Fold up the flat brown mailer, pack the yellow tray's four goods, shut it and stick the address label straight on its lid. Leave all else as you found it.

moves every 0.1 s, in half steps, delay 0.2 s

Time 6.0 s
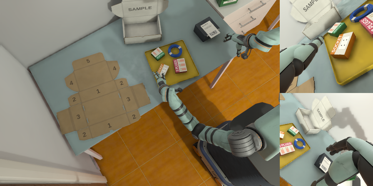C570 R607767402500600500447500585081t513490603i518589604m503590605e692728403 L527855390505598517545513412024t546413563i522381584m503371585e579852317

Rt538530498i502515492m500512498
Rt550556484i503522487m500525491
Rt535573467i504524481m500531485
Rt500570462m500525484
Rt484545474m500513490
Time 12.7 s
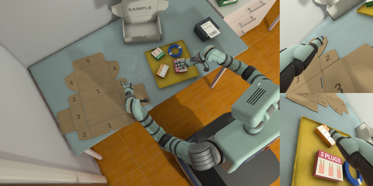C570 R566850413504599488404507526023t547587563i522618585m503628586e654836398 L476855374505598517546513412024t546413563i522381584m503371585e531852302

B517565502
B517563502
B516560501
B515556501
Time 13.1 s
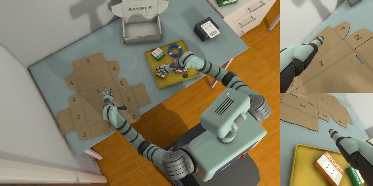C570 R536850403504599488404507526023t547587563i522618585m503628586e625836389 L447855364505598517546513412024t546413563i522381584m503371585e502852293

B514551501
B513545501
B511538501
B508531501
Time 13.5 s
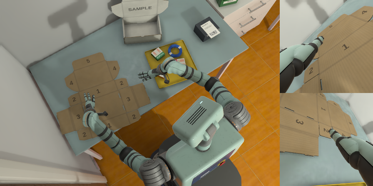C570 R512850396504599488404507526023t547587563i522618585m503628586e600836382 L422855356505598517547513413024t546413563i522381584m503371585e478852285

B506523500
B504515500
hold
hold
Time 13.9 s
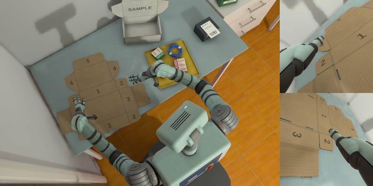C570 R499850392504599488404507526023t547587563i522618585m503628586e586836377 L410855352505598518547513413024t546413563i522381584m503371585e464852280

hold
hold
hold
R501530497 L469524489
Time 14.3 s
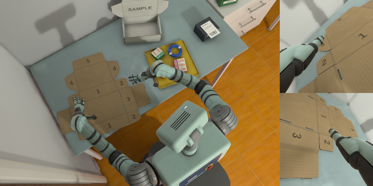C570 R499850392504599488404507525023t547587563i522618585m503628586e584836377 L410855352504598517547513413024t546413563i522381584m503371585e462852280

R504562500500502500500 L441548479500502500500
R506572498 L432558475
R506568498502502499500 L434556476
R504554500 L449552480501500502500
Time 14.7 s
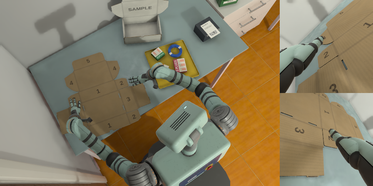C570 R499859392504599488404507526023t547587563i522618585m503628586e585840374 L401862349505598517546513412024t546413563i522381584m503371585e459852277

R503540498 L470550486
R508530497 L489544490
R511522495 L503534493
R509514496 L507518496i500499499
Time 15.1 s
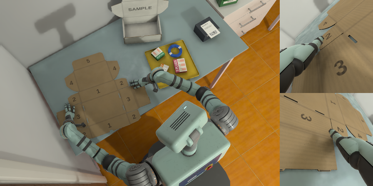C570 R500871391505599488404508527023t547587563i522618585m503628586e587844370 L391875346505598518546513412024t546413563i522381584m503371585e455850274

Ri500501498 Li500500499m500502503
Rm501498503 Li500503503
Ri500500499m501497504 Li500503503m501505506
R502502499i500500499 L503502501i500504503
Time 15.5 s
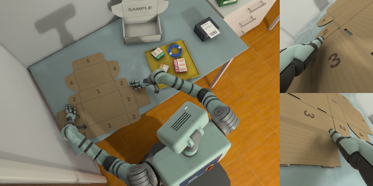C570 R501873391503599489404506527027t547587563i522621581m503632581e589846368 L392877345504598519546515412028t546413563i523378579m503368581e456851272

R495494496i500500499m500496506 L504496500i500501501m501505506
R490486492i500497502m500495506 L509490496i500504503m501505506
R492488484498498497500i500500498m501495506 L520490490493502497500i500501499
R499492479499496498500i501501496e491504494 L530492476493504497500i501500498e516512492
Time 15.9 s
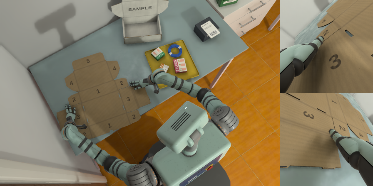C570 R500872391503599489404506527026t547587563i522620582m503631583e589846368 L392877345504598519546515413026t546413563i522380582m503370584e456851272

R514496481499492498500m501496504 L538492459493506497500i501499497
R529498486499488498500i501501498m502497503 L542490447490508495500i502500496m500503503
R534498490499486498500i500500501 L543488441487508494500i501499495
R533498493499484498500 L543490441488508496500i501499497
